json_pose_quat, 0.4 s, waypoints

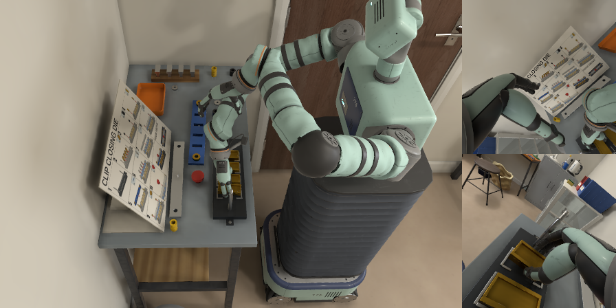R 428 80 56, -21 3 -98, 11 99 0, 28, tips 14 19 104, 20 60 105, 6 60 105. L 465 53 391, 0 0 -100, -100 0 0, 81, tips 13 10 103, 18 -89 104, 3 -90 105. Base. Camera 511 822 1195, -7 -61 -79, -100 4 5
{"right": {"position": [0.428, 0.080, 0.056], "rotation": [0.104, -0.053, -0.993, -0.007], "gripper": 0.028, "thumb": [0.014, 0.019, 0.104], "index": [0.020, 0.060, 0.105], "middle": [0.006, 0.060, 0.105]}, "left": {"position": [0.465, 0.053, 0.391], "rotation": [0.001, 0.707, -0.707, -0.001], "gripper": 0.081, "thumb": [0.013, 0.010, 0.103], "index": [0.018, -0.089, 0.104], "middle": [0.003, -0.090, 0.105]}, "base": [0.000, 0.000, 0.000]}

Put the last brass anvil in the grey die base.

{"right": {"position": [0.425, 0.079, 0.050], "rotation": [0.105, -0.009, -0.994, -0.003], "gripper": 0.013, "thumb": [0.017, 0.048, 0.093], "index": [0.019, 0.045, 0.101], "middle": [0.005, 0.044, 0.099]}}
